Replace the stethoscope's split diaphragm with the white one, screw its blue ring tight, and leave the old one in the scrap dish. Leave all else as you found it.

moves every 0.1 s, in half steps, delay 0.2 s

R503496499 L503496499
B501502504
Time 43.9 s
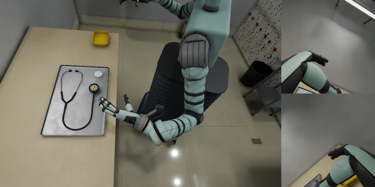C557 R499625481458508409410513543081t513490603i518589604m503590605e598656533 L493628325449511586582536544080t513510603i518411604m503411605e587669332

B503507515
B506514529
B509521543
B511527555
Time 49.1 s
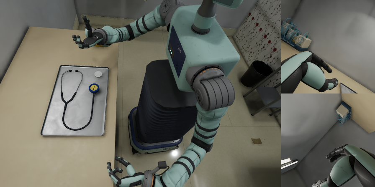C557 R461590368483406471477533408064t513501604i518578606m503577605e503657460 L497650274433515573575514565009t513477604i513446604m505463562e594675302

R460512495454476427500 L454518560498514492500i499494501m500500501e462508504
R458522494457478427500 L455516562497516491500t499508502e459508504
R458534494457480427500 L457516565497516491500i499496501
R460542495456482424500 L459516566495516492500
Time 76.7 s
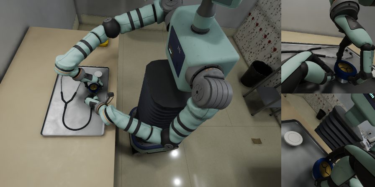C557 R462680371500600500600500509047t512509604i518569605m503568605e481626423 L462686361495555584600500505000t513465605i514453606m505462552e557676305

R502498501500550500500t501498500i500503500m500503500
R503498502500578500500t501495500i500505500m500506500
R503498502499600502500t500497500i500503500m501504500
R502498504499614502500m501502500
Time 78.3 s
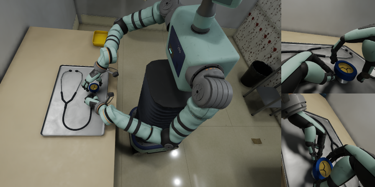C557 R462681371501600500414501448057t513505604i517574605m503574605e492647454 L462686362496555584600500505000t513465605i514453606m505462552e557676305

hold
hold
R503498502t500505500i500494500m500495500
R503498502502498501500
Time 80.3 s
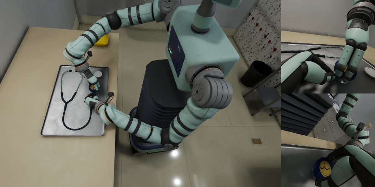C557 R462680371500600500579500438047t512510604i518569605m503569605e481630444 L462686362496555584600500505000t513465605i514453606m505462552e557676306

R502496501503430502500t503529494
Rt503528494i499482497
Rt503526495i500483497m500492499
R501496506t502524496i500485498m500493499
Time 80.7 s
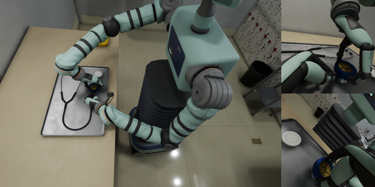C557 R462680371500600500600500508046t512509604i517568605m503567605e481625423 L462686361495554584600500505000t513465605i514453606m505462552e557676306

Rt502517498i500489499m500495499
Rt501506500i500496500m500498500
R502496504500502500500t500499500i499500500m501500500
R502496504500506500500t500499500i500501500m501501500
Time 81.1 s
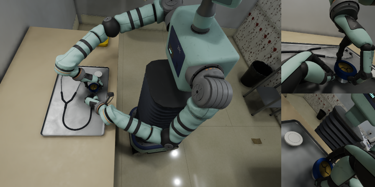C557 R462680371500600500600500509046t512509605i518568605m503568605e481625423 L462686362495555584600500505000t513465605i514453606m505462552e557676306

R502498504500512500500t500499500i500502500m500502500
R503498502500536500500t501499500i500502500m500503500
R503496502499564502500t501496500i500505500m500505500
R503498502499592502500t501497500
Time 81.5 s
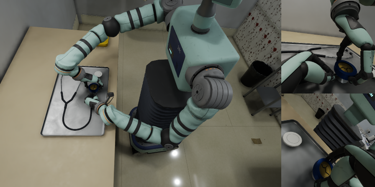C557 R462680371500600500600500505050t512507605i517570606m504569605e480625424 L462686361495555584600500506000t513465605i514453606m505462552e557676305

R503498502500610500500t500498500i500502500
R501498503498618499500
R502496501497620501500
R503496499497620501500t500501500
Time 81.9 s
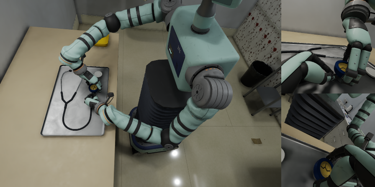C557 R462681371499600501583501444058t513504605i517574606m503574605e481630441 L462686361496555584600500505000t513465605i514453606m505462552e557676305

R503496499497618501500
R503498499497618501500e519508548
R504498498497618501500
R504496498497618501500i501500500
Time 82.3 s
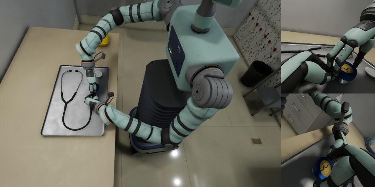C557 R462680371500600502519502402058t513504605i517574606m503574605e485632461 L462686362496555584600500505000t513465605i514453606m505462552e557676305

R501496498499618502500
R499496497499618502500
R499496497499610502500
R501494498501570503500
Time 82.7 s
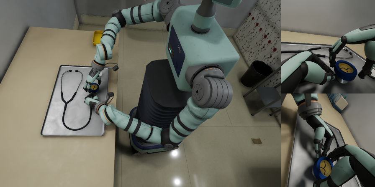C557 R462681371501600501428501431057t513504605i518574606m504574605e488639461 L462686362496555584600500505000t513465605i514453606m505462552e557676305

hold
hold
R503498502502500501500
hold
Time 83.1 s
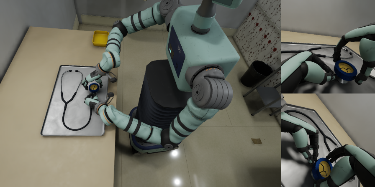C557 R462680370500600499403500477057t513504605i518574606m504574605e490646451 L462686361496555584600500505000t513465605i514453606m505462552e557676305

hold
R501498498500498500500t500502500i500498500m500497500
R501498498500496500500t500505500i500496500m500495500
R502496501500494500500m500495500
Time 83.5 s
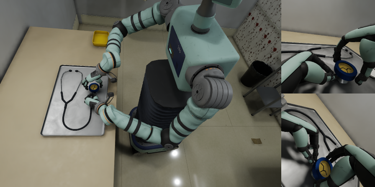C557 R462680371500600500403500477057t513504605i518574606m504574605e490646450 L462686361496555584600500505000t513465605i514453606m505462552e557676305

R502496501500490500500t500504500i500496500m500495500
R502496501500476500500t500499500i500499500m500499500
R502498501500454500500t501516498i499490499m500495499
R503498502500422500500t502533492i499480496m500490497
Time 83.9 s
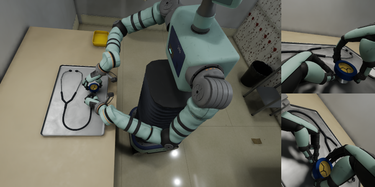C557 R462680370500600500404500472050t513508605i518570606m503570605e490646451 L462686361496555584600500505000t513465605i514453606m505462552e557676305

R505498503500396500500t503544485i499472493m500485496
R502496504498384499500t502539487i499474494
R501496503499382497500t502536489m501485497e481452519
R499496502500382500500t501530492i500479496m501488498
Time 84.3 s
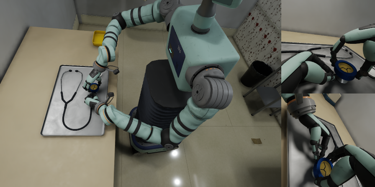C557 R462681370500600501432501426045t514511604i518569605m503569605e488638461 L462686362495555584600500505000t513465605i514453606m505462552e557676305

R499496502498382499500t500523496i500484498m501490499
R500496500499382497500t499516498i500488499m501492499
R503496499499380497500t499512498i500491499m501494499
R503496499500380500500t499509499i500493499m501495499
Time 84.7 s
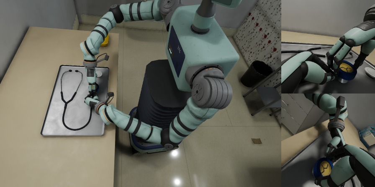C557 R462680371499600501503501400045t514511605i518569605m503569605e484631460 L462686362495555584600500505000t513465605i514453606m505462552e557676306

R503496499500382500500t499508499i500495499
R502496501500382500500t500513499i499492499m500494499
R502496501502388501500t501520497i499488499m500492499
R503492499502430501500t502527495i499484498m500490498
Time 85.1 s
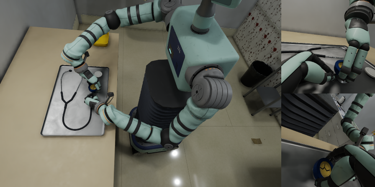C557 R462680371500600500586500449047t512509604i518568605m504569605e480628440 L462686362495555584600500506000t513465605i514453606m505462552e557676305

R503490499503476499500i499483498
R501486503i499484498m500490498
R502486504t502525495i499485498
R503490502t502523496i499486498
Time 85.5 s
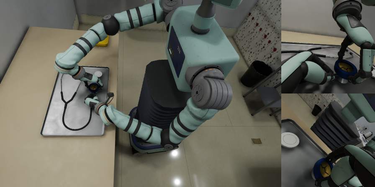C557 R462680371500600500600500500046t512510604i518568605m503568605e480624426 L462686361495555584600500505000t513465605i514453606m505462552e557676305

Rt502522496i500487498m501491498
R502496501t502520497i500488498m501492499
Rt502519497i500489498
R502496501500502500500t502518498i499490499m500493499
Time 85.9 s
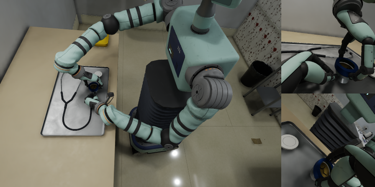C557 R462678371500600500600500500046t512510605i518568606m503568605e479623426 L462686361496555584600500505000t513465605i514453606m505462552e557676305

R503492502499518502500t502517498
R503488502499540502500
R502486504500562500500t501519497 Li510543468
R501484506500580500500t501520497i499488498m500492498
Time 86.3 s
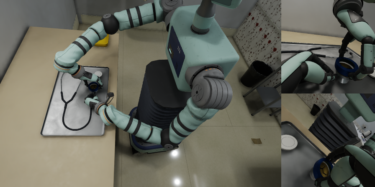C557 R462677371500600500600500494046t513509605i518568605m503568606e479623428 L462686361496555584600500505000t513465605i514453606m505462552e557676305

R500486512498594499500
R498490518498602499500t501521496i500487498
R496492521498606499500t501522496
R495496523499608502500
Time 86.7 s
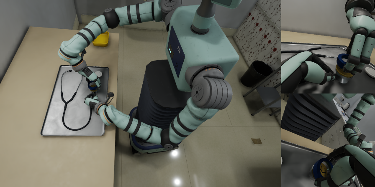C557 R462675371499600501586501449046t513510605i518568605m503568605e479626444 L462686361496555584600500505000t513465605i514453606m505462552e557676305

R494496524499608502500t501521496
R494496524497604501500
R495498523498600499500t501520497
R494498520498596499500
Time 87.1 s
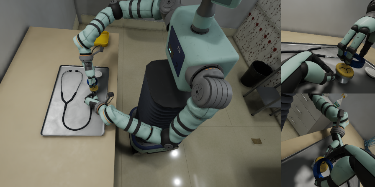C557 R460674377499600501512501401046t513510604i518568605m503568605e484626465 L462686362496555584600500505000t513465605i514453606m505462552e557676305

R494500517497590501500t501519498i499489499
R494502517499584502500t501518498m501493499
R496506514500576500500i499490499
R496512509502566501500t501520497i499488499
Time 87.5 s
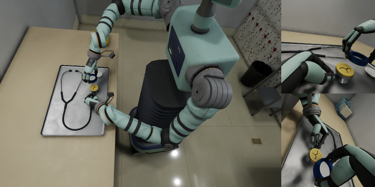C557 R458675381500600500444500417046t513509604i518568605m503568605e487626473 L462686362496555584600500505000t513465605i514453606m505462552e557676305

R497522505502558501500t501522496i499487498m500492498
R499530502502550501500t501523496i499486498m500491498
R502532501502540501500
R502532501500530500500
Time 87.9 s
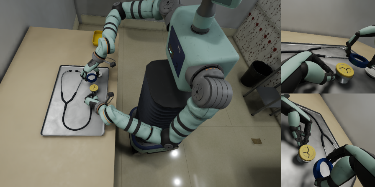C557 R457678384500600500410500456046t513510605i518568606m503568605e488632469 L462686362496555584600500505000t513465605i514453606m505462552e557676305

R502526501500516500500
R503518499
R503508499
Rt501522496i500487498
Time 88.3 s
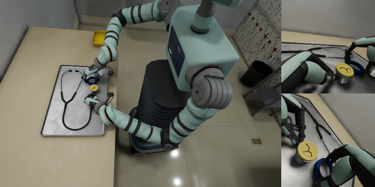C557 R457685384500600500403500477046t513510605i517568605m503568605e489638464 L462686361496555584600500505000t513465605i514453606m505462552e557676305

hold
hold
Rt500511499i500494499m500496499
Rt500500501i499500500m500499500
Rt500499500i500501500m500501500
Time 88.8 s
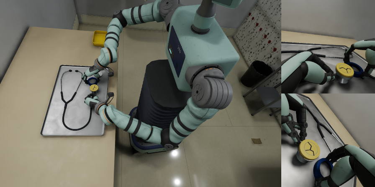C557 R457686384500600500403500477046t512509604i518568605m503568605e489639464 L462686361496555584600500505000t513465605i514453606m505462552e557676305

R502496501t500499500i500502500m500502500
R502484501t500499500i500502500m500503500
R502468501496502499500t500498500i500503500m500503500
R501452503474508500500t500494500i500506500m500506500
R503446502449514498500t500495500
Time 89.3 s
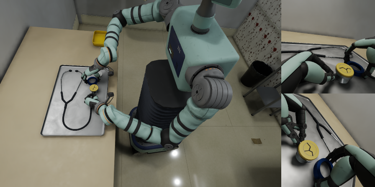C557 R457685384500600499403500477052t512507605i518570605m503571605e489639464 L462686362496555584600500505000t513465605i514453606m505462552e557676305

R509456494431520496500t500497500
R515468481420522495500
R519482474422522495500m501501500
R519492472431520496500
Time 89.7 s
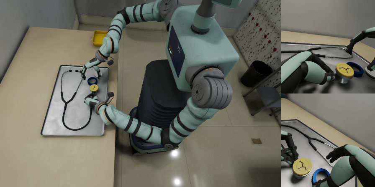C557 R458675382500592460401496490062t512502605i518576605m503576605e495640473 L462686362496555584600500505000t513465605i514453606m505462552e557676305

R516496472443516496500
R514496478456512498500e555550493
R510498488474508500500e532528495
Re512510496
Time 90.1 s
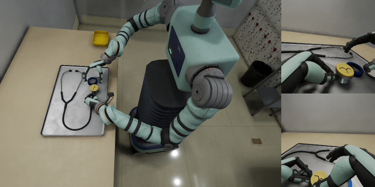C557 R461672375495563423400499505062t512502605i518576605m504577605e509654477 L462686362496555584600500505000t513465605i514453606m505462552e557676305

hold
hold
hold
R501496498
hold
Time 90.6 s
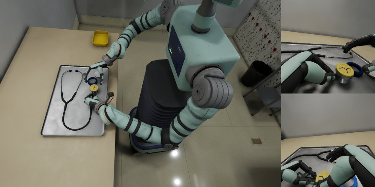C557 R462672374493557418400499508062t512502605i518576605m504577605e514657477 L462686362496555584600500505000t513465605i514453606m505462552e557676305

hold
R503498499
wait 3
Rt500499500i499502500m500495499
Rt501495500i498507500m500478492
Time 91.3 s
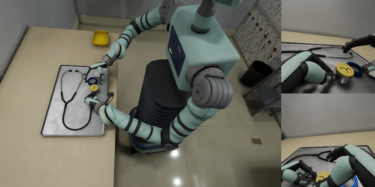C557 R462672373493557418400499508062t512502605i518576605m504577605e514657476 L462686362496555584600500505000t513465605i514453606m505462552e557676305

Rt500491499i496510499m500466477
Rt500490499i496510499m501468464
Rt500492499i498507499m500482467
Rm500493483
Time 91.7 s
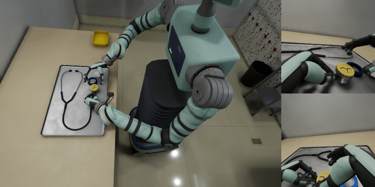C557 R462672373493557418400499508060t513499605i516581605m504562601e514657476 L462686362496555584600500505000t513465605i514453606m505462552e557676305

Ri498501500m501498494
Rm500499496
Rt500504501i499499500
R502506497t500511501i500493501
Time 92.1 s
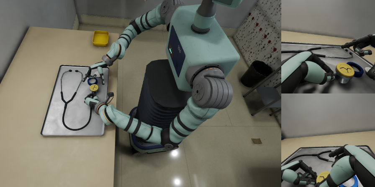C557 R462672373493557418400499508060t513490603i514588604m505537566e514657476 L462686362496555584600500505000t513465605i514453606m505462552e557676305

R502518494t500515501i500488501
R502524494t500504501i500494502
R502524494t500515501i500483501m500500499
R502522497t500503500i500496500m501500500
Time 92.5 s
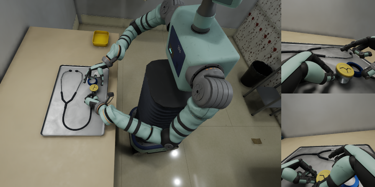C557 R462674373494557418400500508051t513497604i513584605m505536562e514659476 L462686362496555584600500505000t513465605i514453606m505462552e557676305

R501518498t500500499i500501499
R501514498t500497499i500503499m500500501
R503510499t501513499i501486499m500500499
R502504501t500499500i500501500m499500500
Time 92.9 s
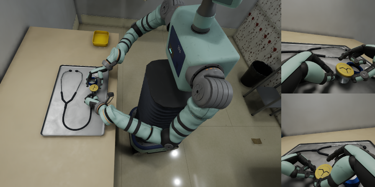C557 R462679372494557418400499507034t513507605i513572606m505536562e516661474 L462686362496555584600500505000t513465605i514453606m505462552e557676305

Rt500498500i500502500
Ri499507500m500500501
hold
hold
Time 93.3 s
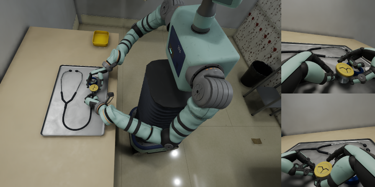C557 R462682372494557418400499508035t513507605i513572606m505536562e517661474 L462686362496555584600500505000t513465605i514453606m505462552e557676305

R501498498t500506500i500495500
Rt500511500i500491500
Ri501491500
Rt500499500i501501500
Rt500498500m500500499
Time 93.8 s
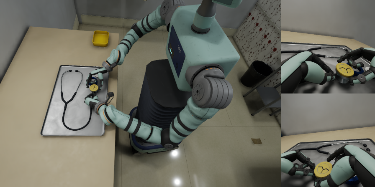C557 R462682372493557418400499508031t513510605i512570606m505536562e517662474 L462686362496555584600500505000t513465605i514453606m505462552e557676305

Rt500502499i500499499m500500498
hold
hold
Rt500503500m500500499
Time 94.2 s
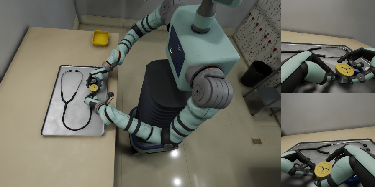C557 R462682372493557418400499508030t513511605i513569606m505536562e517662474 L462686362495555584600500505000t513465605i514453606m505462552e557676305

hold
hold
R502494501i500499500
R502492501
R502488501
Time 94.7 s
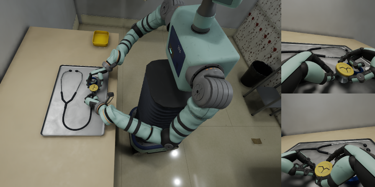C557 R462682372493557418400499508027t513512604i513567605m505536560e517662474 L462686362495555584600500505000t513465605i514453606m505462552e557676305

R501486498
R501490498i500498500
hold
hold
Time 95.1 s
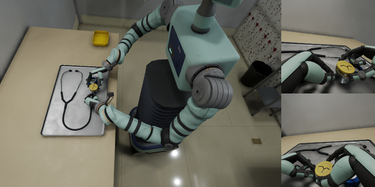C557 R462680372493557418400499508027t513513605i513567605m505536560e516661474 L462686362496555584600500505000t513465605i514453606m505462552e557676305

R502478504
R501460513500504500500e488486511
R500462540504516498500e504488524
R498472573505526496500e526494534
